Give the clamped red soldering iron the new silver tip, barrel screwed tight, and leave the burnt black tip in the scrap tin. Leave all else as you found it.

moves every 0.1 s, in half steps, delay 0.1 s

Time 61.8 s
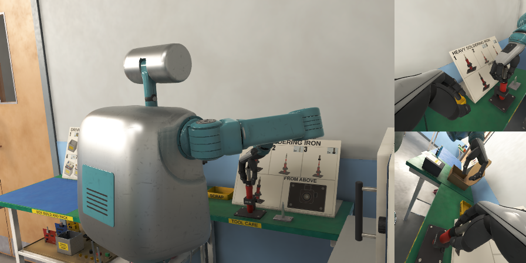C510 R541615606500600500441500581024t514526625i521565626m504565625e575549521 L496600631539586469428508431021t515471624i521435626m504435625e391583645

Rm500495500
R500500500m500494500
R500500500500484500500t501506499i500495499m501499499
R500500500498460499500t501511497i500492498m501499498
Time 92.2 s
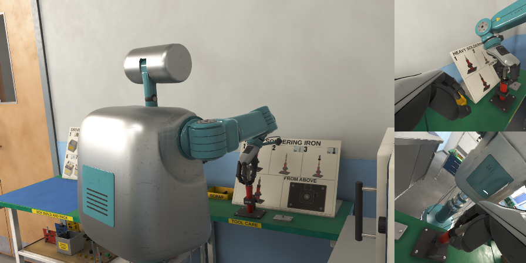C510 R541615606500600500425500434021t515526625i522563626m504561625e547551558 L495599632540586469428508431026t515474625i521432625m504432625e388562651

R500502500500526500500t502513496i499489496m500498499e524508482
R502502501500554500500t503516496i499487496m500497499
R502500501500580500500
R501500503501598498500t503516496
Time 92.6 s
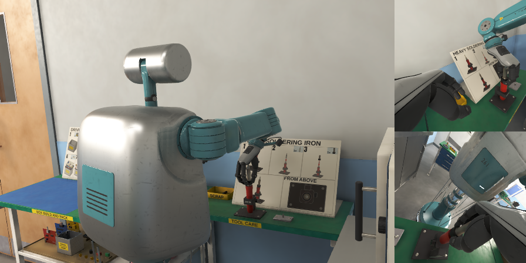C510 R541615606500600500414500449020t515527624i522562626m504561625e552552554 L495599632540586469428508431026t515474625i521432625m504432625e388562651

R502500501502610501500
R502500501502612501500
R502500501502612501500
R502500501502608501500
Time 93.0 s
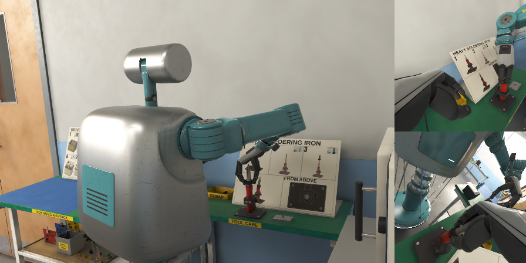C510 R541615606501600500402501522020t515527624i522563626m504561625e567547537 L495599632540586469428508431026t515474625i521432625m504432625e388562651

R502500501501592503500
R502500501501568503500t502512497i499490497
R502500501502538501500t501504499i500497499m500499500
R500500500500510500500t500499500i500501500m500501500
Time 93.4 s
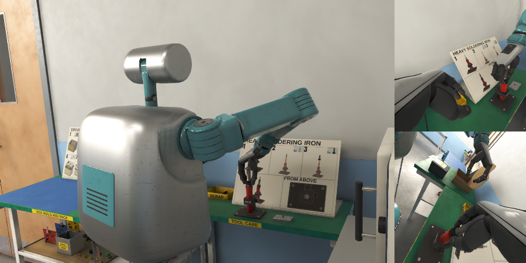C510 R541615606500600500436500577020t515527624i522562626m504561625e571535527 L495599632540586469428508431026t515474625i521432625m504432625e388562651

R500500500500478500500t500499500i500502500m500502500
R500502500500450500500t500499500i500502500m500502500
R501502498500420500500t500498500i500502500m500503500
R501500498500400500500t500495500i500507500m500507500
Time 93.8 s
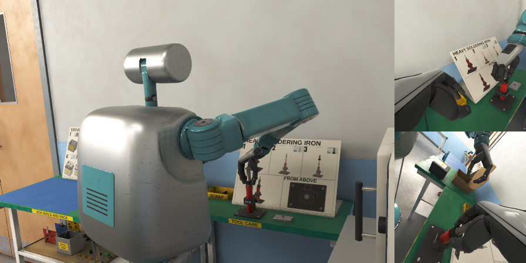C510 R541615606500600500428500569024t515525624i522565626m504563626e571539527 L495599632540586469428508431026t515474625i521432625m504432625e388562651

R500500500500390500500t500496500i499507499m500507500
R498500499500388500500t500499500i499504499
R498500499498388499500
R498500499499388497500i500499500
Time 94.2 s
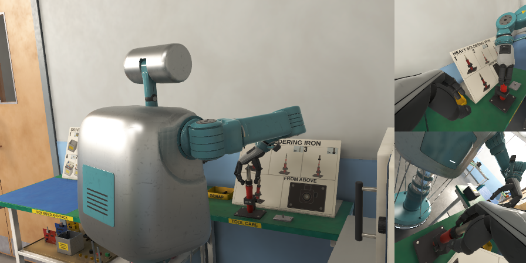C510 R541615606500600501400500500035t515521624i521572625m504570626e564550541 L495599632540586469428508431026t515474625i521432625m504432625e388562651

R500500500499388497500t500501500
R500500500499388497500e410520570
R500498500499388497500
R500500500499390497500e447504531
